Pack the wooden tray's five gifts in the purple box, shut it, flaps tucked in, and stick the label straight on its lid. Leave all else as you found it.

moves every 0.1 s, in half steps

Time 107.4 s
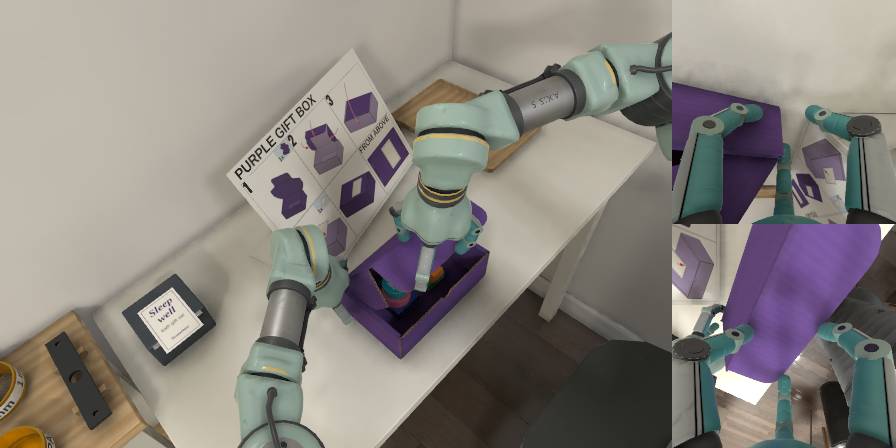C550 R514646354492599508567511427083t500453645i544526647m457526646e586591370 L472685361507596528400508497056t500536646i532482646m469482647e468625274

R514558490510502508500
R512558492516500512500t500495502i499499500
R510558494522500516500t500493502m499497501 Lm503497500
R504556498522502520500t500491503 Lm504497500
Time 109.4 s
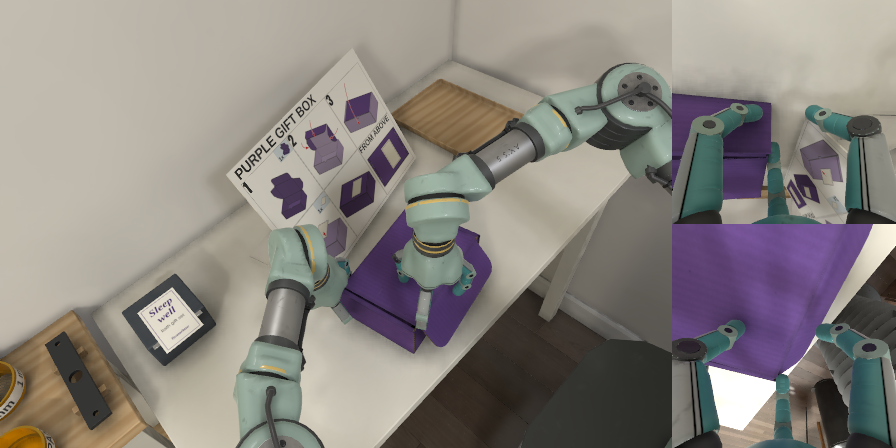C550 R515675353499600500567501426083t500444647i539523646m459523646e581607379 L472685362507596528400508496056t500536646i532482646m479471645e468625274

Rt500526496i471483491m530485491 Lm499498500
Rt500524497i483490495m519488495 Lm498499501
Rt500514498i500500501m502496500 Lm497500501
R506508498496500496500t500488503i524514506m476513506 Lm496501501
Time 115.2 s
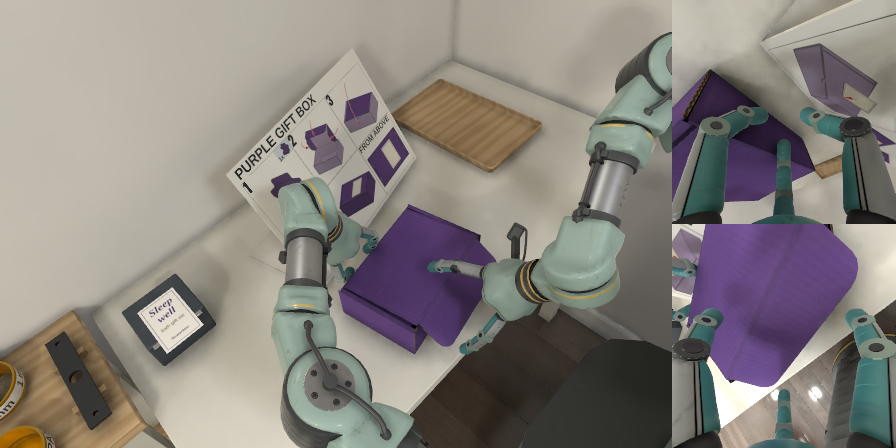C550 R532681353455582535566557451142t500419647i570541647m429541647e594601383 L482681382519594530427493568043t500530647i525485646m474485647e479627294

R496532504
R494526504
R496520504
R498510502
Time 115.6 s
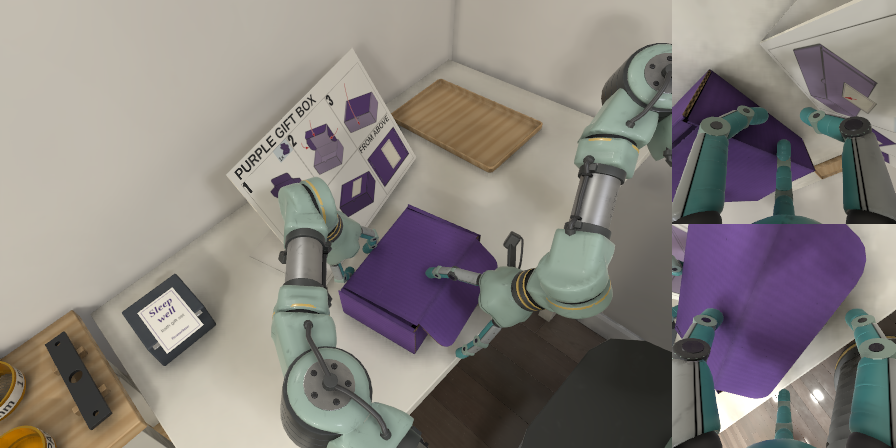C550 R531686354454582535565558451142t500419647i570541647m429541647e591605384 L482681382519594530427493568043t500530647i525485646m474485647e479627294

hold
hold
hold
R492494506502500502500
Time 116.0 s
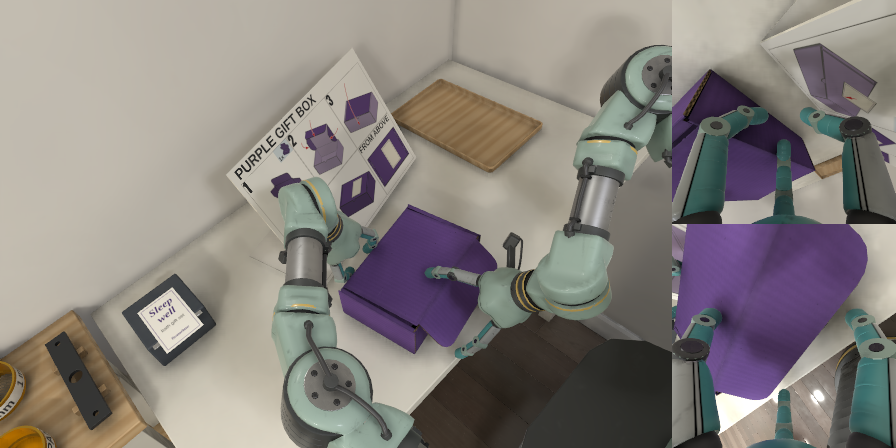C550 R531687354454581536565558451142t500418646i570541647m429541647e591605384 L482681382518594530427493568043t500530647i525485646m474485647e479627294

R484488512502498504500t500502500
R484484512e508494500
R490482506
R498476500t500499500
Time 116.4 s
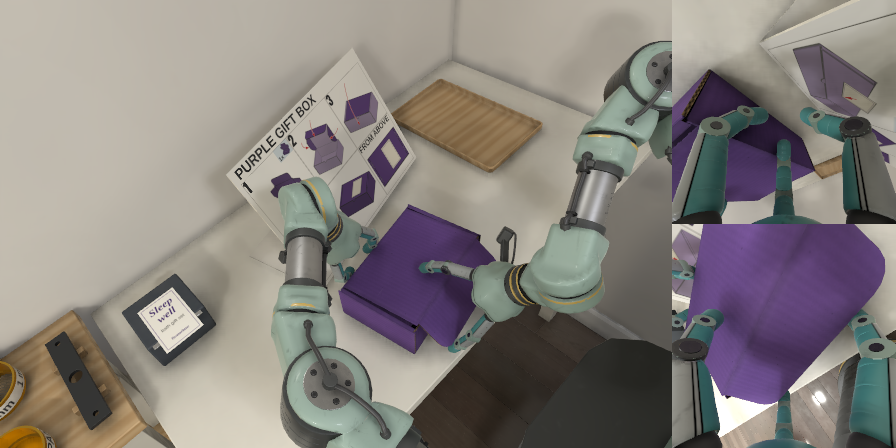C550 R528684356452580536564560452142t500420646i570541647m429541647e592604384 L482681382519594530427493568043t500530647i525485646m474485647e479627294

R502470496
R504460496
R504454498498500498500
R502448500496500494500
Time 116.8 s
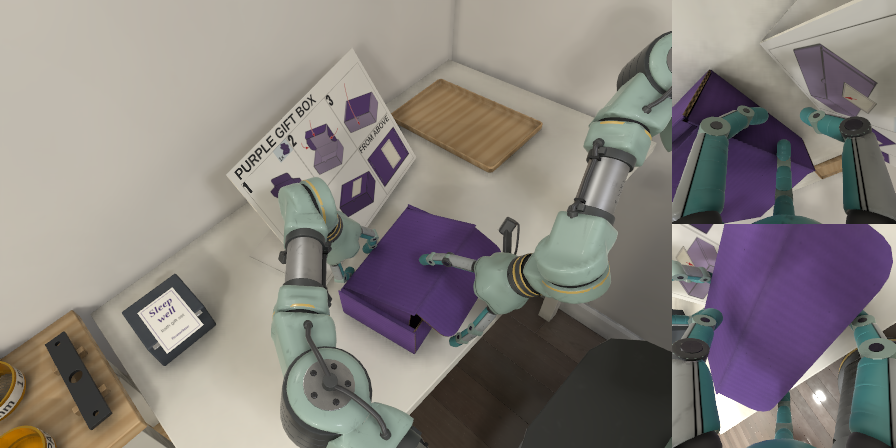C550 R528678356453581535564559451142t500419647i570541647m429541647e595600384 L482681382519594530427493568043t500530647i525485646m474485647e479627294

R500444500494500492500
R496438504492502490500
R492436504490500488500
R488436508488500484500
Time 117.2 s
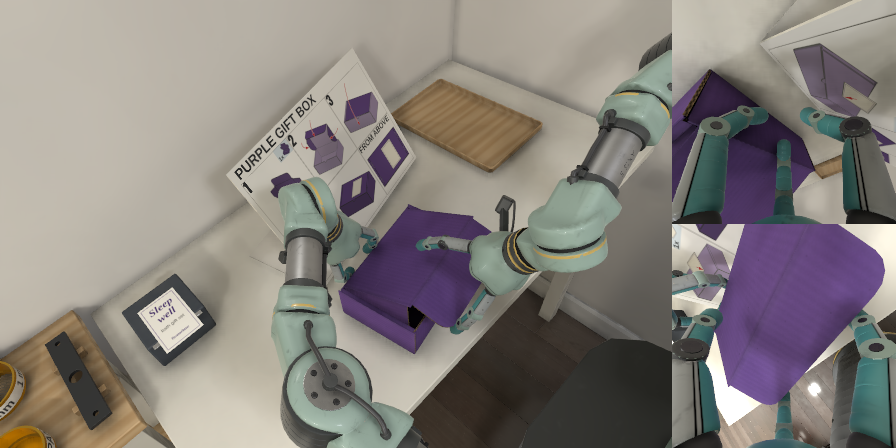C550 R527667356459585531568552448142t500419647i570541647m429541647e600595383 L482681382518594530427493568043t500530647i525485646m474485647e479627294

R488438510486500484500
R484442512486500484500
R484446514486500484500m501499500
R482452512488500484500
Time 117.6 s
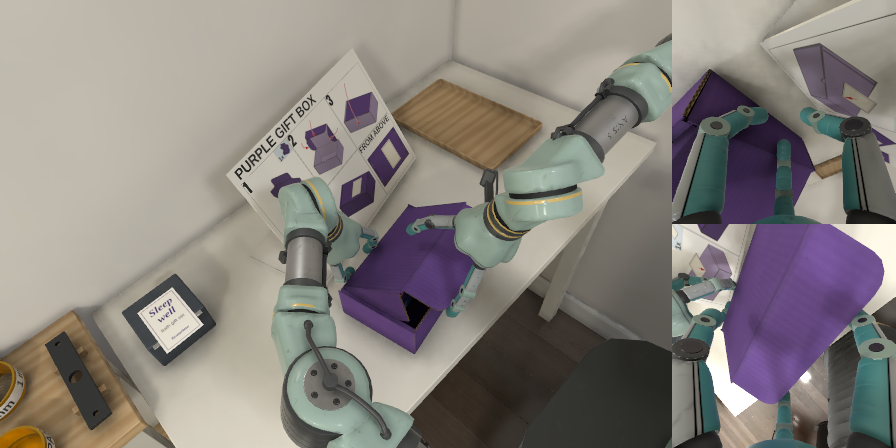C550 R524657359468592524573540445142t500419647i570541647m430541647e602592381 L482681382518594530427493568043t500530647i525485646m474485647e479627294

R486458508490500488500
R496474500494500492500m500499500
R506490494496500496500
hold
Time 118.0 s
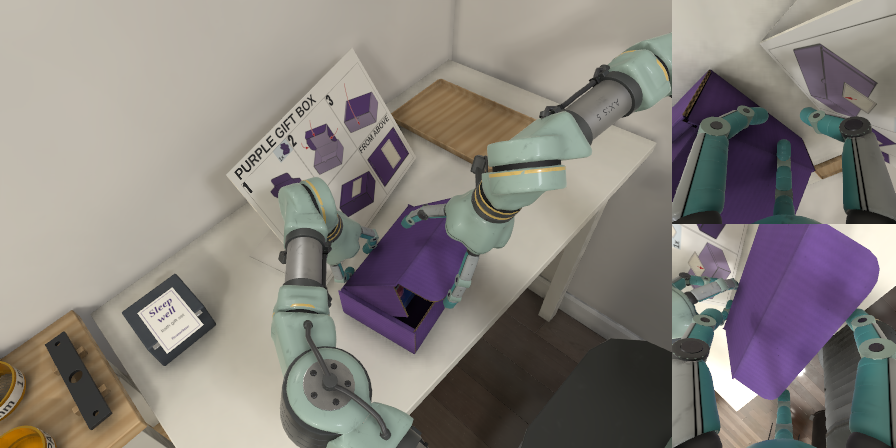C550 R524653359473594520575534443142t500419647i570541647m430540647e601591380 L482681382519594530427493568043t500530647i525485646m474485647e479627294

R506500496
hold
hold
R508492494t500509500i493496500m507496500
R512486490t500512500i490494500m510494500
